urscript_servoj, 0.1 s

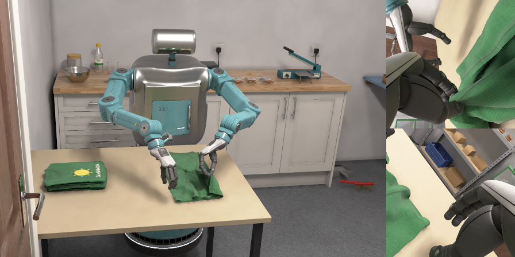R joints 92 19 -79 56 62 -49 23, 746 -111 68, 11 4 -99, 94 33 12, 45, tips 15 17 124, 21 77 126, 4 77 125. L joints 83 20 -64 66 75 -50 -49, 708 57 79, 47 0 -88, -21 97 -11, 0, tips 15 -41 124, 21 -55 125, 4 -54 125. Torso joints 205. Base. Camera 2232 -377 856, -91 22 -35, 21 98 5
servoj([1.6085, 0.3244, -1.3837, 0.9776, 1.0785, -0.8510, 0.4052]) # right
rq_move(136) # right
set_thumb([0.015, 0.017, 0.124]) # right
set_index([0.021, 0.077, 0.126]) # right
set_middle([0.004, 0.077, 0.125]) # right
servoj([1.4471, 0.3493, -1.1112, 1.1535, 1.3067, -0.8662, -0.8589]) # left
rq_move(255) # left
set_thumb([0.015, -0.041, 0.124]) # left
set_index([0.021, -0.055, 0.125]) # left
set_middle([0.004, -0.054, 0.125]) # left
set_torso([0.205])
set_base([0.000, 0.000, 0.0000])

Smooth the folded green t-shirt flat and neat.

set_middle([0.004, 0.078, 0.125]) # right
servoj([1.4465, 0.3434, -1.0912, 1.1213, 1.3852, -0.8856, -1.0321]) # left
set_thumb([0.015, -0.047, 0.122]) # left
set_index([0.020, -0.049, 0.123]) # left
